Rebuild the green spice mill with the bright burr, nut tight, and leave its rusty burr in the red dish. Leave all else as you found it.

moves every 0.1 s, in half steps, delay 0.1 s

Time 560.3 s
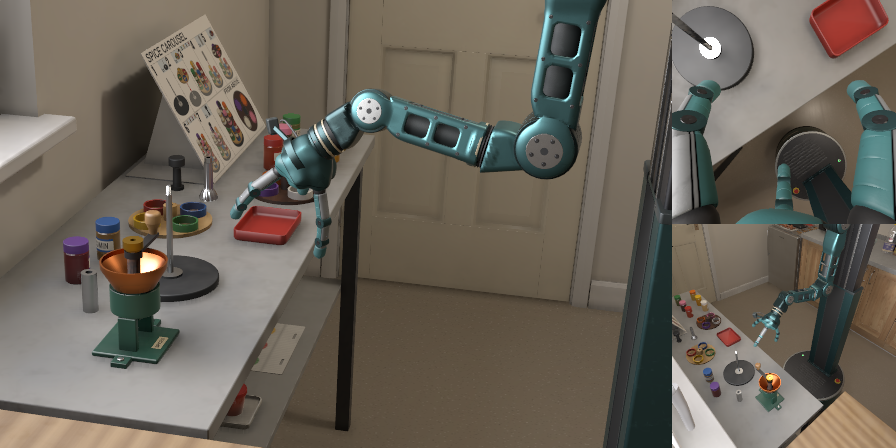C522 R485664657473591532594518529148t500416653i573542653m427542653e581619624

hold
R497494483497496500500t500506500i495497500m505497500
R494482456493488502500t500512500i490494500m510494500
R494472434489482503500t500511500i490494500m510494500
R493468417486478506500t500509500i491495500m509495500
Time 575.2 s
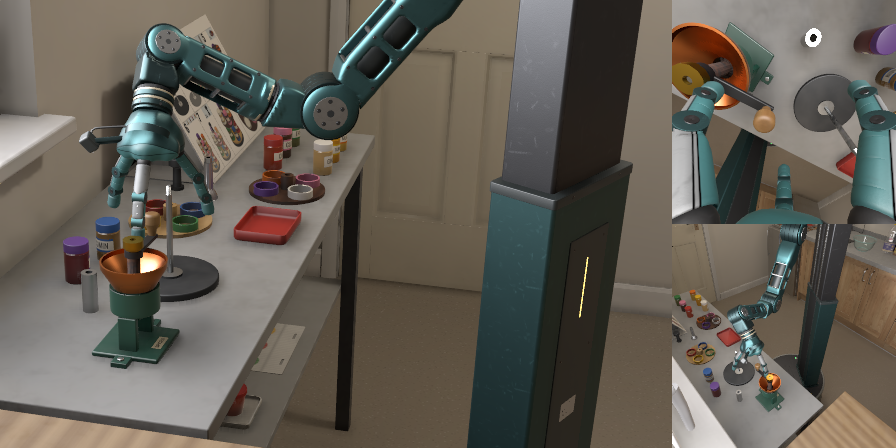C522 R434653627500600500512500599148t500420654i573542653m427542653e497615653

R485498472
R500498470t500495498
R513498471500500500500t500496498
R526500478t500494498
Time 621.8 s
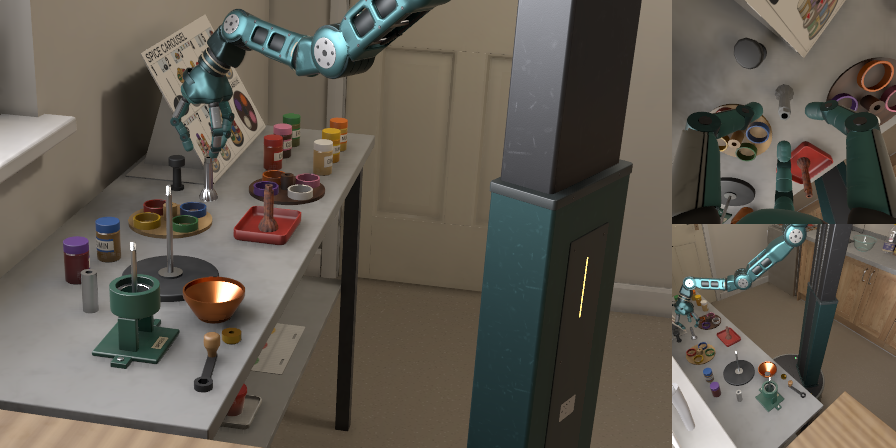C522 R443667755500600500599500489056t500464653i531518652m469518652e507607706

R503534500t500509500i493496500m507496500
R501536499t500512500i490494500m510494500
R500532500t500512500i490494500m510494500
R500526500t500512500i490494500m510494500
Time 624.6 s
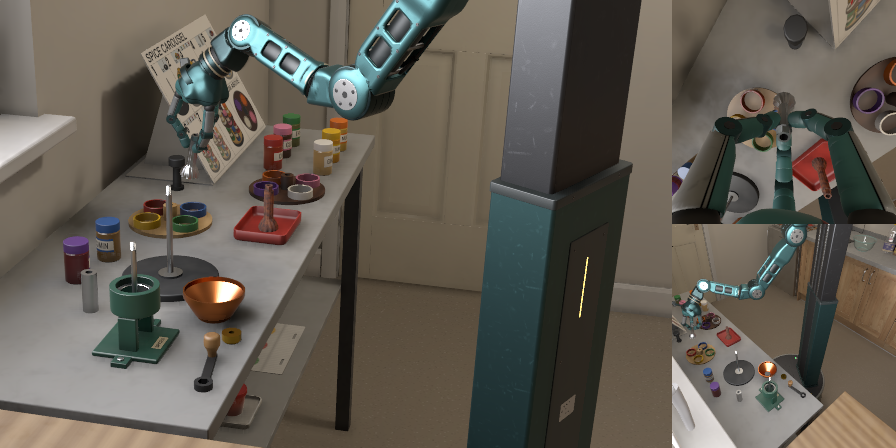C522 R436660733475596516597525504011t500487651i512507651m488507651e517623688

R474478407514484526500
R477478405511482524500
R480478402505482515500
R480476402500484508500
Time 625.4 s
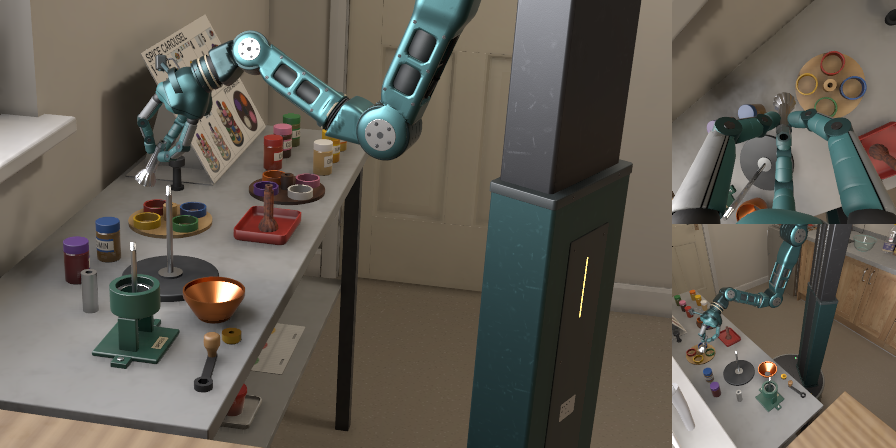C522 R427650693457589511588539528011t500487651i512507651m488507651e526630670

R491476401497484500500
R493476403494484500500
R494476401494482500500
R495476400497482500500
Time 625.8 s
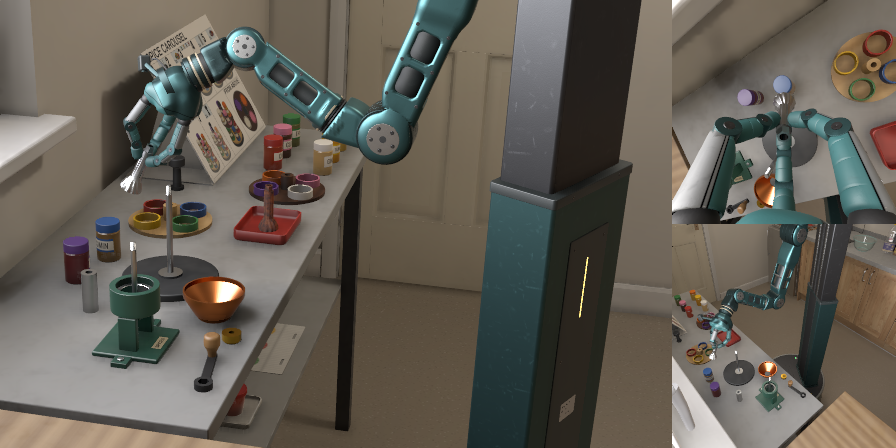C522 R426644667456590502583540539011t500487651i512507651m488507651e524630666

R498476402497482500500
R501476402496482499500
R502476401496482499500
R504476402497484497500
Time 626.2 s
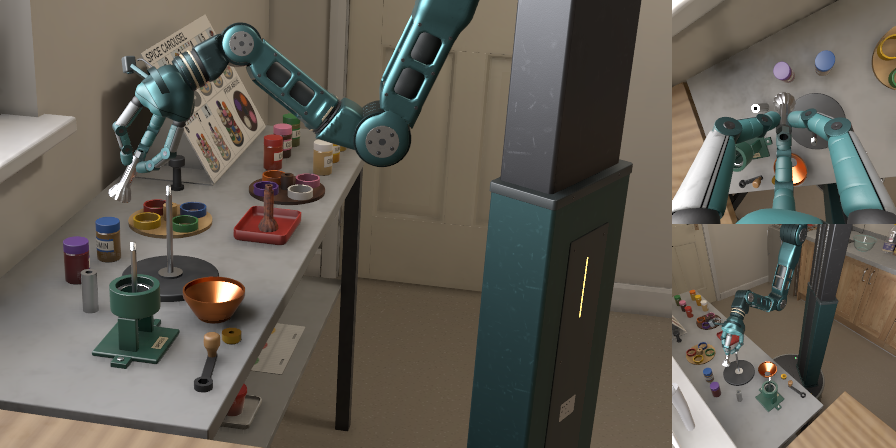C522 R426640648456590496578540548011t500487651i512507651m488507651e521629660

R507476402498484490500
R508474401499482480500
R507476402503482473500
R508478406506484470500t500517490i478488485m522486484
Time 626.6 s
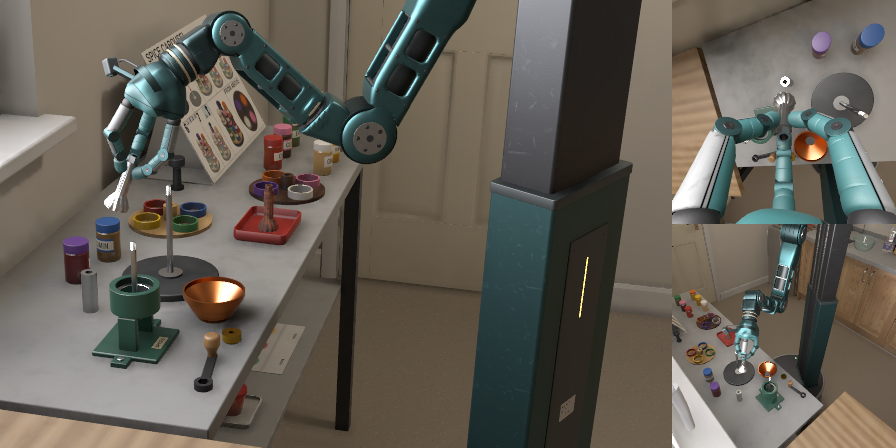C522 R428635626470595492576529558011t500487651i512507651m488507651e511624652

R511482409506484470500i478488485m522486484
R513484416506486470500i478488485m522486484
R512492426508488471500t500518490i477488484m523485483
R511502439509490476500i476487484m524485483
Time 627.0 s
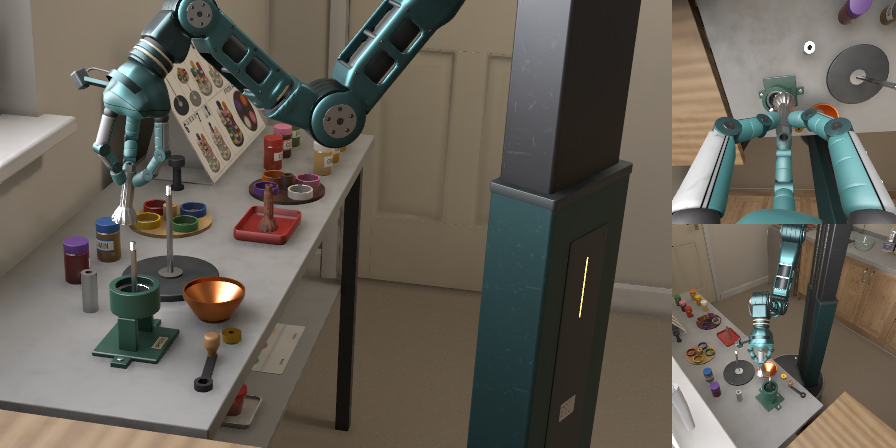C522 R431632607493600496573508567011t500487651i512507651m488507651e499614641

R509512462507492484500i476487484m524485483
R504518481503496491500i476487484m524485483
R501514493501498496500i477488484m523485483
R501506499i477488484m523485483
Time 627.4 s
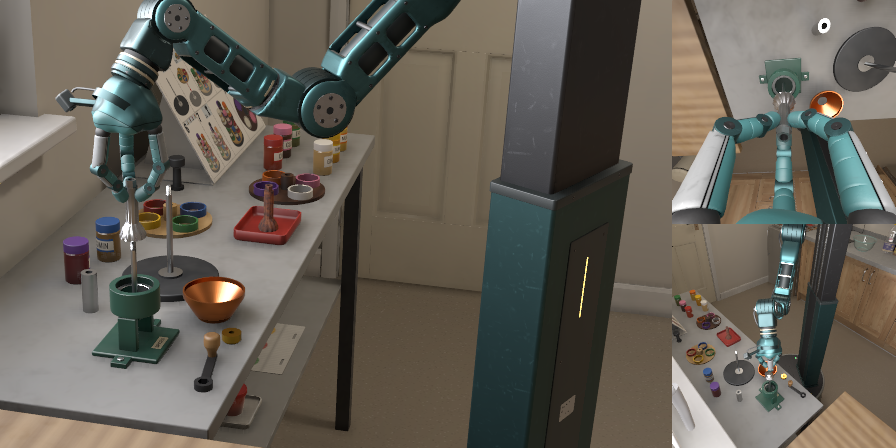C522 R433635602502600500571499570011t500487651i512507651m488507651e497611637

Ri477488484m523485483
Ri477488484m523485483
Rt499518490i477488484m523485483
Rt499518490i477488484m523485483
Rt499518490i477488484m523485483
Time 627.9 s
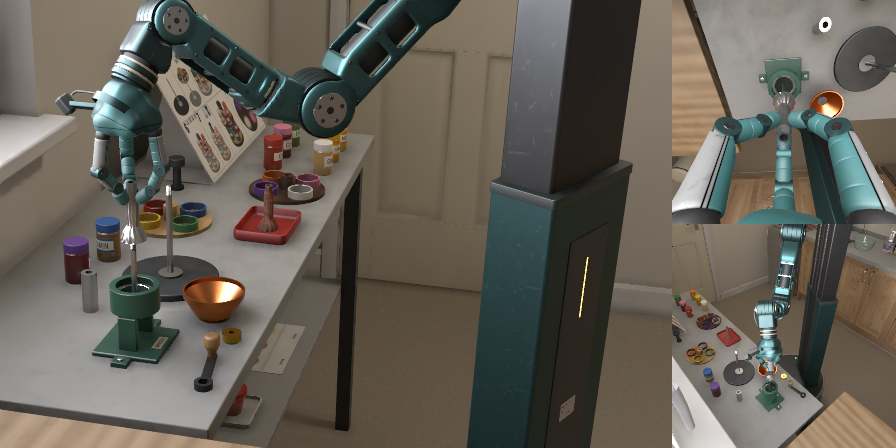C522 R433636602502600499571499570011t500487651i512507651m488507651e497611637

R499502501t499518490i477488484m523485483
R499504501t499518490i477488484m523485483
R499506501t499518490i477488484m523485483
R500508500t499518490i477488484m523485483
R500510500t499518490i477488484m523485483
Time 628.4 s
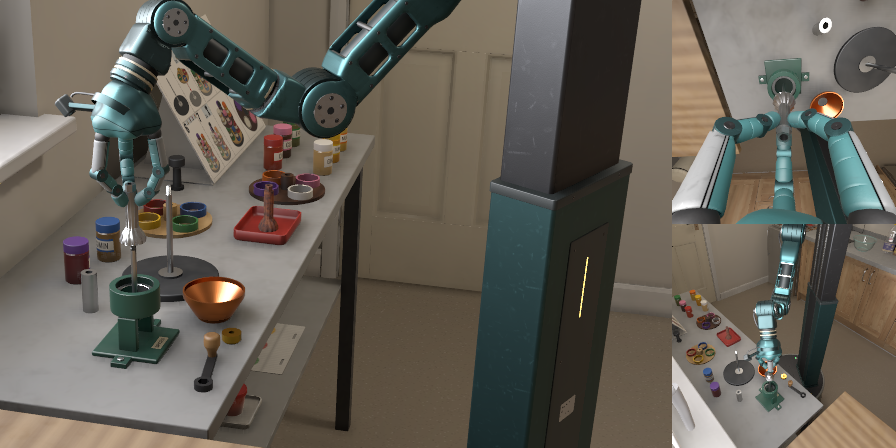C522 R432637602501600499571499570011t500487651i512507651m488507651e497611638

R500510500t499518490i477488484m523485483
Rt499518490i477488484m523485483
Rt499518490i477488484m523484483
Rt499518490i477488484m523484483
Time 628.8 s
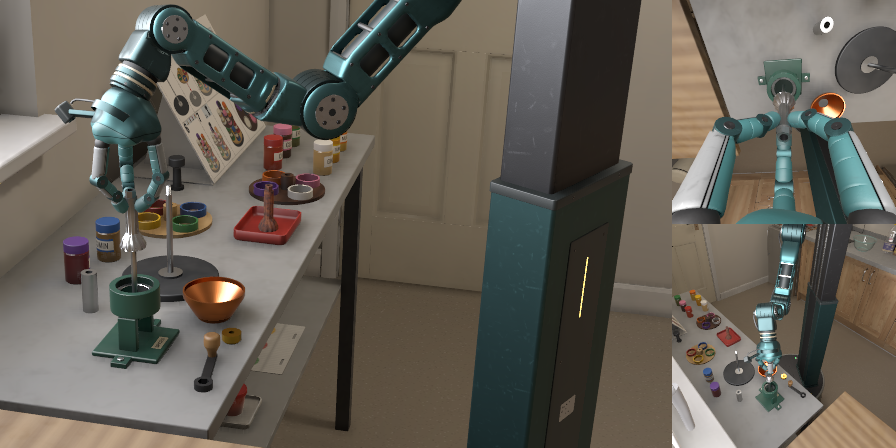C522 R432638602502600500571499570011t500487651i512507651m488507651e498612638

Rt499518490i477488484m523484483
R501502501t499518490i477488484m523484483
R501520501t499518490i477488484m523484483
R500544500t499518490i477488484m523484483
R500566500t499518490i477488484m523484483
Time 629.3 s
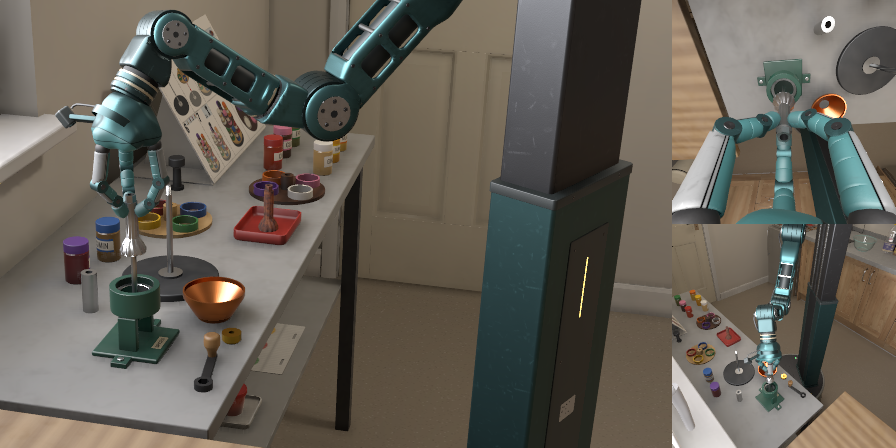C522 R432645602502600499571499570011t500487651i512507651m488507651e499613639

R503580500t499518490i477488484m523484483
R501570501t499518490i477488484m523484483
R500552500t499518490i477488484m523484483
R500534500t499518490i477488484m523484483
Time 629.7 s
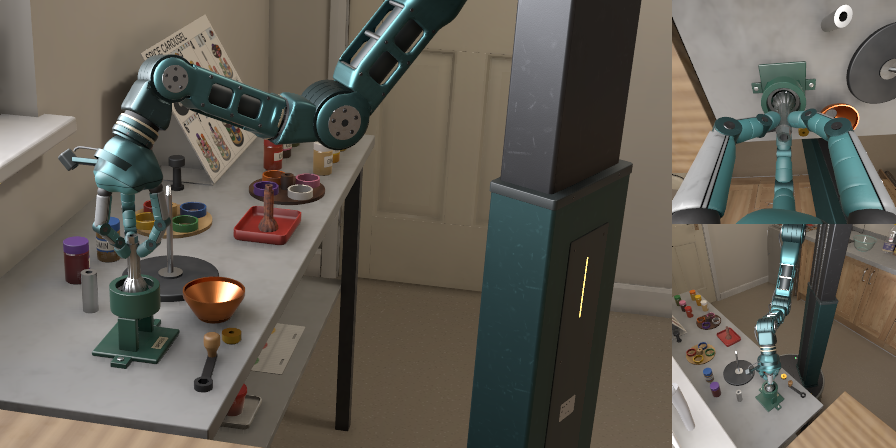C522 R433659602502600500571499570011t500487651i512507651m488507651e503617640

R501520501t499518490i477488484m523484483
R500508500t499518490i477488484m523484483
R500504500t499518490i477488484m523484483
Rt499518490i477488484m523484483
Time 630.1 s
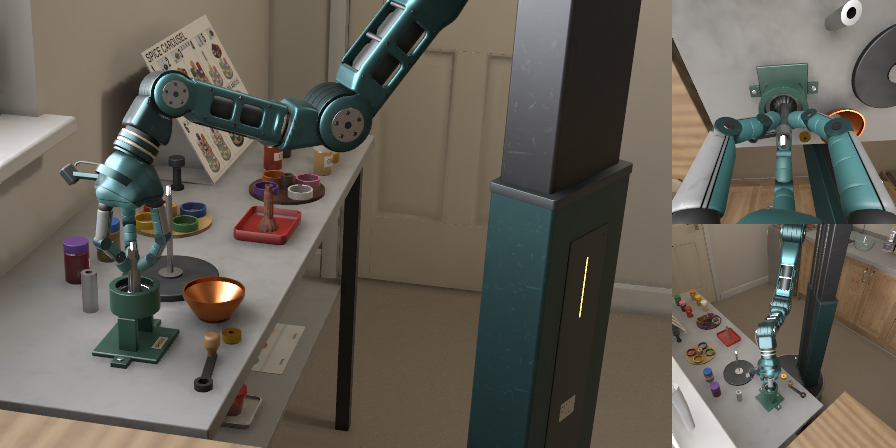C522 R433661602501600499571499570011t500487651i512507651m488507651e503617640

Rt499518490i477488484m523484483
Rt499518490i477488484m523484483
Rt499518490i477488484m523484483
Rt499514493i482491489m518487488
R500502500t500505498i493497497m506495497
Rt500499500i501500500m499500500
Rt500499500
Rt500498500i501501500m499501500
Rt500498500i502501500m498501500
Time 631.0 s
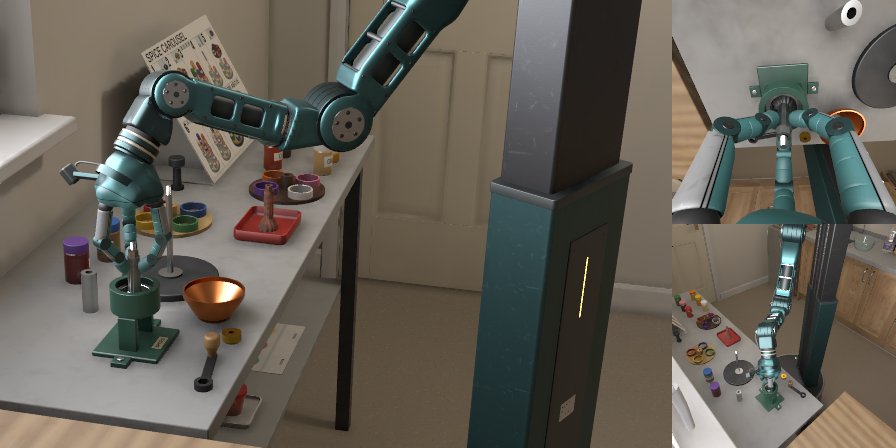C522 R433661602501600499571499570015t500484652i514508652m486508652e504617640

R500496500499500501500t500494500i505503500m495503500
R501472501497500506500t500488500i511506500m489506500
R506450505493500513500t500484500i514508500m486508500
R519444515491500522500t500482501i516510501m484509501
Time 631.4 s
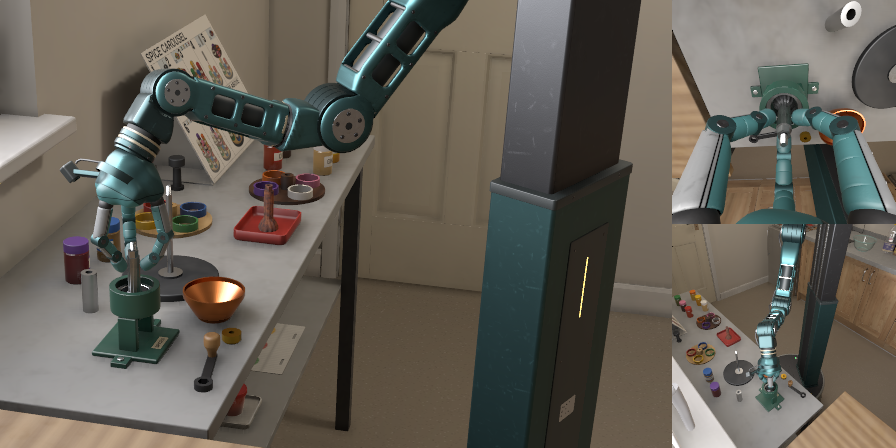C522 R433657602498600498571503570032t500475652i521512652m479512652e505619642

R532452527488500527500t500482501i517510501m484509501
R547468541487500532500t500482500i517510501m483510500
R560484553487500532500t500482500i517510500m483510500
R568502561490500529500t500482500i517510500m483510500
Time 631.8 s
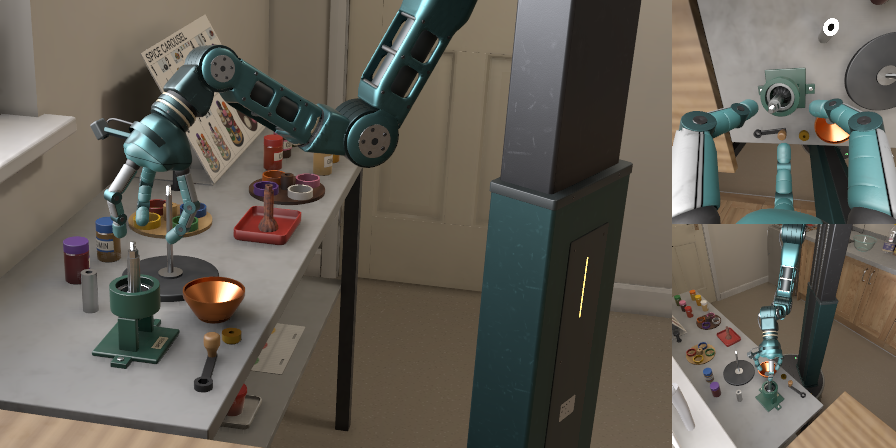C522 R442648610474596487567528569083t500449653i543525653m457525653e523629651

R571518564494502524500t500482500i516509500m484509500
R564540557502502504500
R551560548512500481500
R532574533515498470500
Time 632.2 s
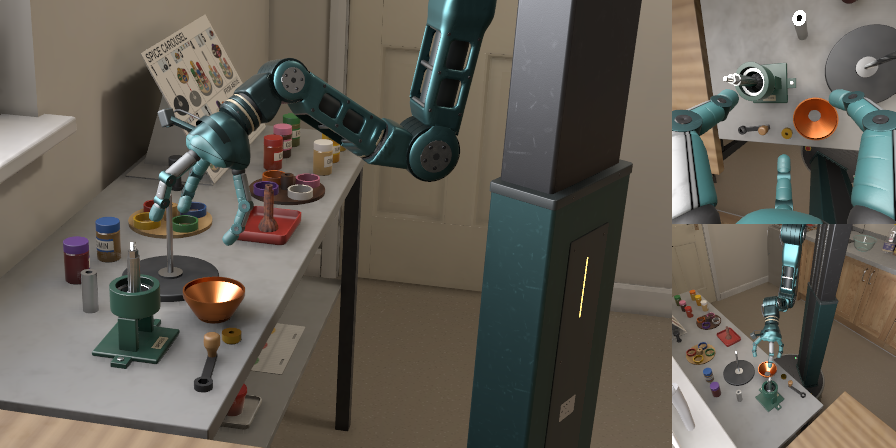C522 R454654622467594486566533568117t500433653i558533653m442533653e542634659

R518580519514498467500
R509574511513500468500
R503562506512500473500
R501546501508498480500
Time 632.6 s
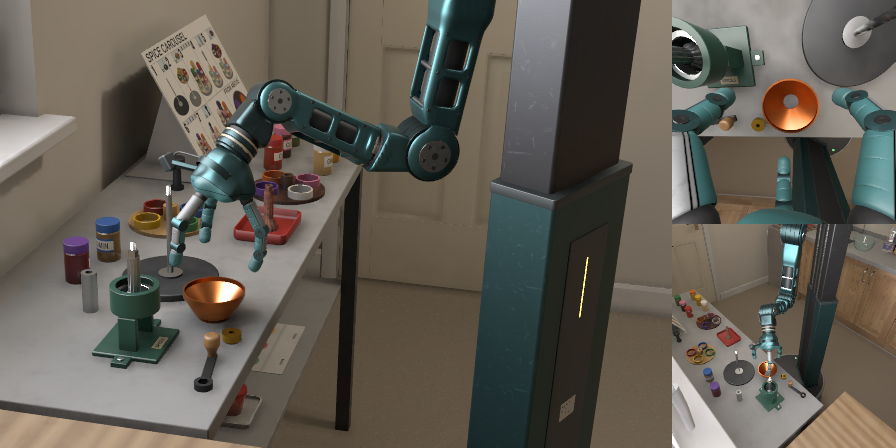C522 R459672626493600498570507571119t500432653i559534653m442534653e537633657

R503532500505498486500
R500518500503500491500
R500508500
hold
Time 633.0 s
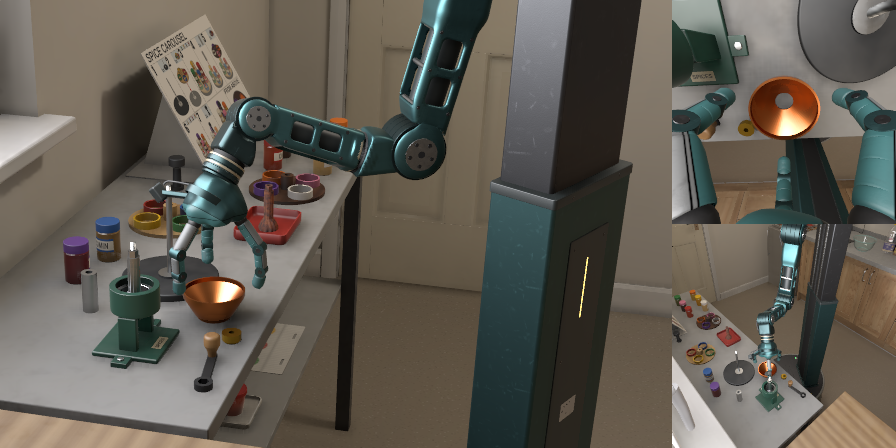C522 R459677626500600500570500572119t500432653i559534653m442534653e534633656

R500500500500500500500
hold
hold
R499518501t500502500
R496534502t500510500i491495501m509495501
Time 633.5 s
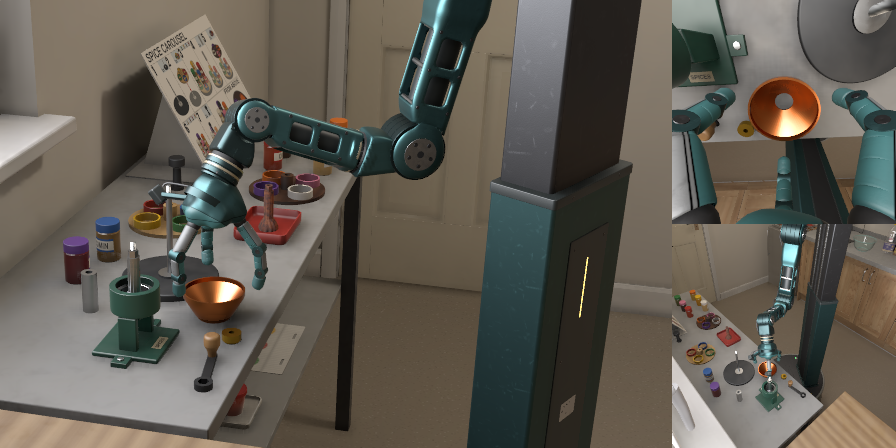C522 R459679626500600500570500572119t500432653i559534653m442534653e534633656

R499532501t500503500i499500500m501500500
R499520501t500504500i495497500m505497500
Rt500514500i482489499m518489499
Rt500501500i497498500m503498500
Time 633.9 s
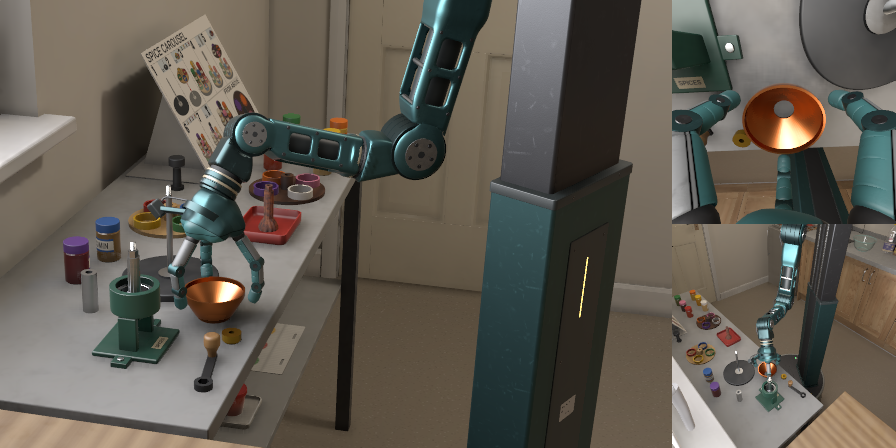C522 R459683627500600500570500572100t500441653i550529653m450529653e534633657

Rt500494499i506503499m494503499
Rt500489499i511506499m489506499
Rt500495500i507504499m493504499
Rt500499500i502501500
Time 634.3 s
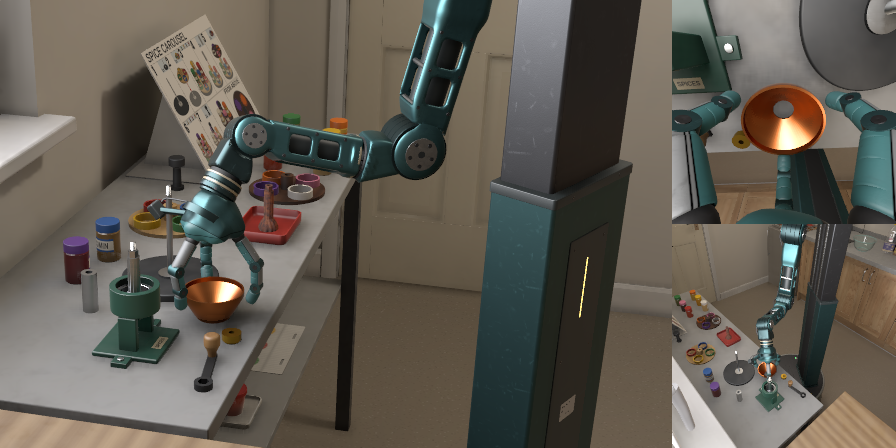C522 R459683627500600500570500572112t500435652i555532653m445532653e534633657

Rt500508500i498499500m503499500
Rt500513500i492496500m508495500
Rt500513500i490494500m511494500
Rt500507500i490494500m510494500
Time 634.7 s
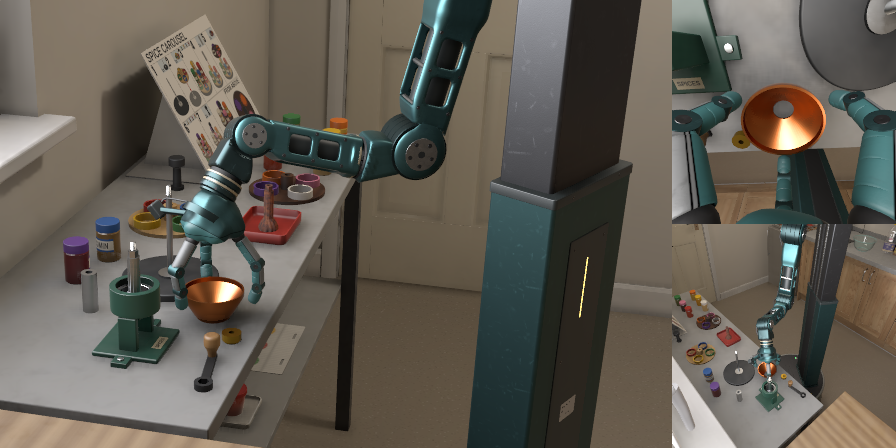C522 R459683627500600500570500572097t500446653i550529653m450529652e534633657

Rt500491500i496498500m504497500
Rt500493500i497498500m503498500
Rt500501500i490494499m511494499
Rt500512500i482490498m518490498
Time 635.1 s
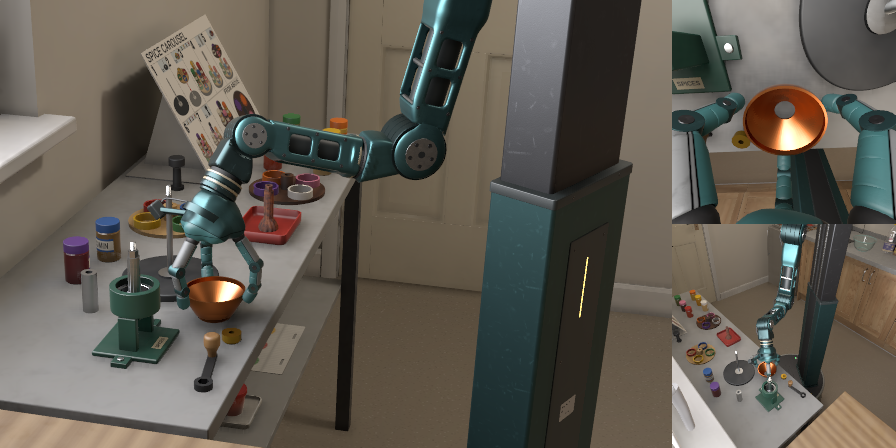C522 R459683627500600500570500572096t500440653i548528653m453527652e534633657

Rt500513499i480489497m520489497
hold
hold
R500496500
R500488500
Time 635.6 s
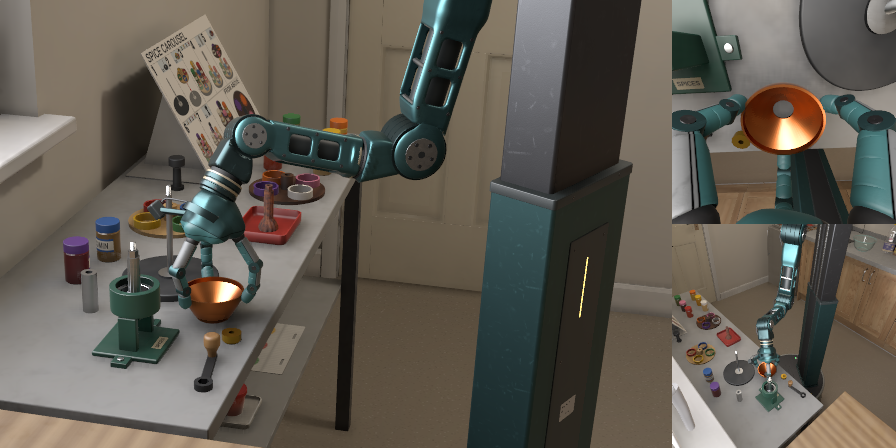C522 R459683627500600500570500572090t500446652i546527652m455526652e534633657

R500478500
R500470500
R500466500
R500466500
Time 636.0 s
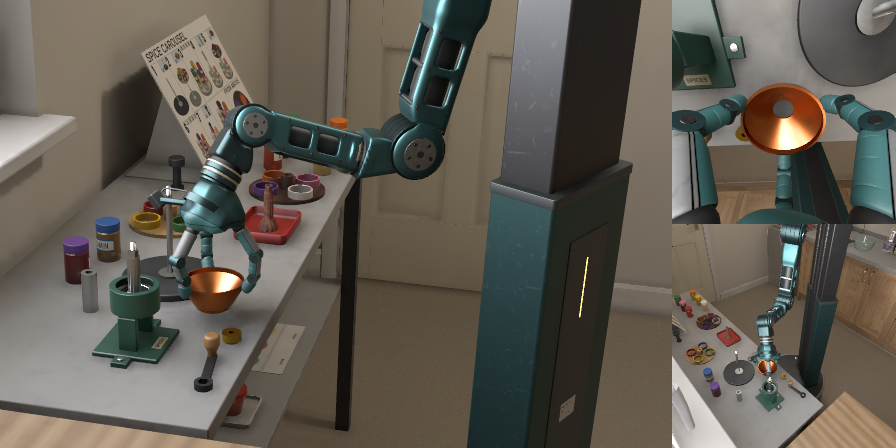C522 R459677627500600500570500572090t500446652i546527652m455526652e534633656

R500478500
hold
hold
hold
R500472500499492507500
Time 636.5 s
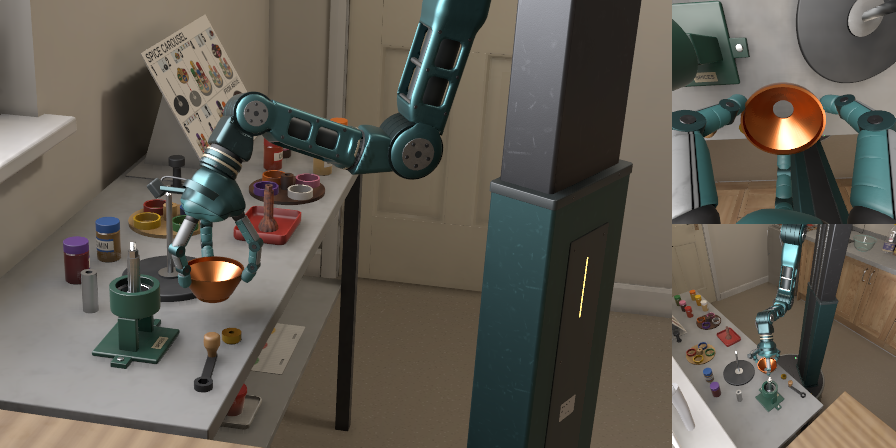C522 R459675627500600500570500572090t500446652i546527652m455526652e533632656

R500444497495482514500
R497428494494476519500i481490497m519490497
R491422492495474520500i481490497m519491497
R484422485496472521500i480490497m519491497
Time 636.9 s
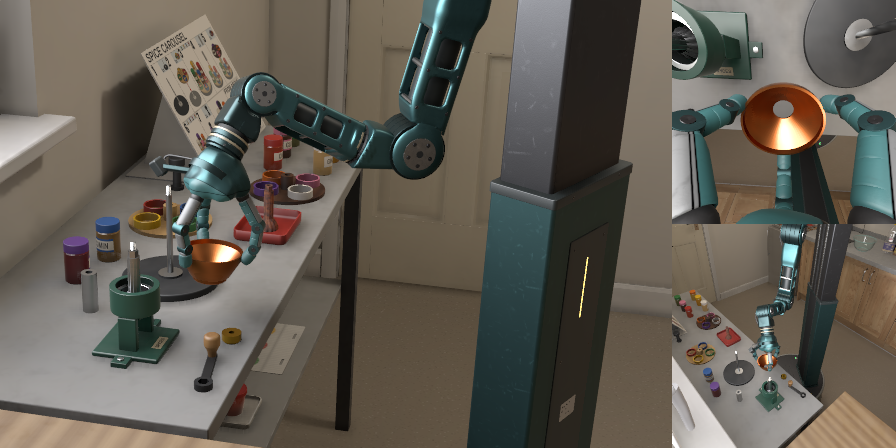C522 R457660625487599495556511582090t500446652i546527652m455526652e533633657

R477424478498472517500i480490497m519491497
R466430469502472510500i480491497m519491497
R455438458504470504500i480491497m519491497
R447454451505470494500i480491497m519491497
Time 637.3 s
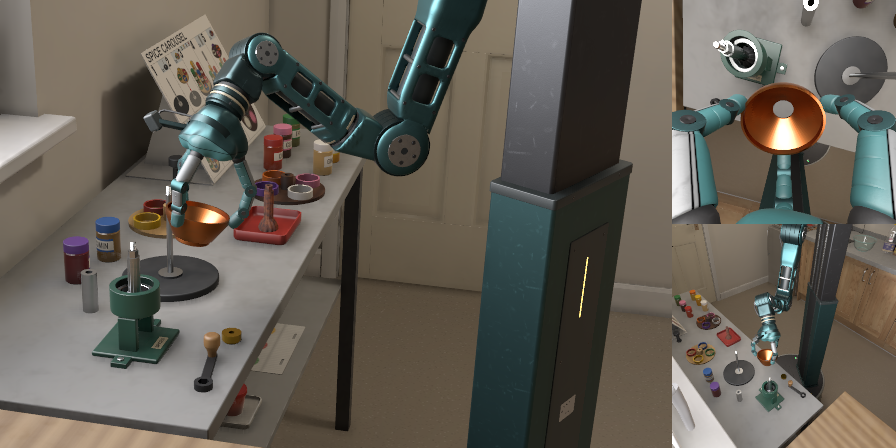C522 R451646620479597492538516591090t500446652i546527652m455526652e521629653

R445466448509472487500i480491497m519491497
R443476449509472484500i480491497m519491497
R446484449509472481500i480491497m520491497
R452502455511476483500i480491497m520491497
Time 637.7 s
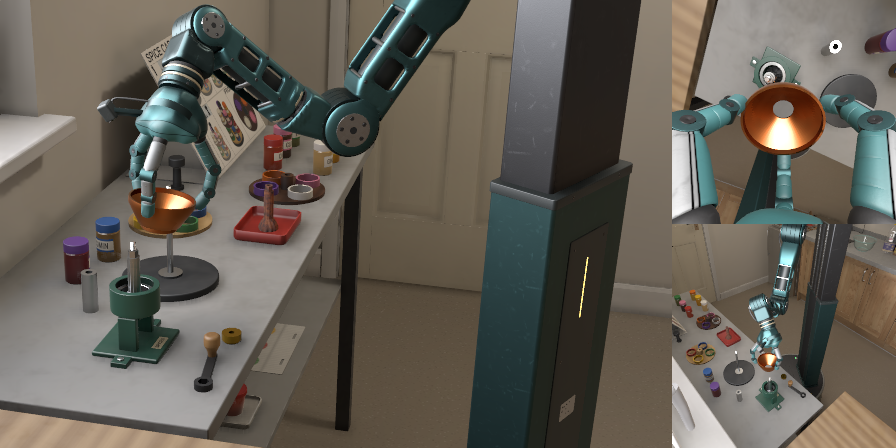C522 R439640608491599495518506598090t500446652i546527652m455526652e500615644

R461522463508480486500i480491497m520491497
R480552481504488490500i480491497m520491497
R496574496i480491497m520491497
R501574501i480491497m520492497
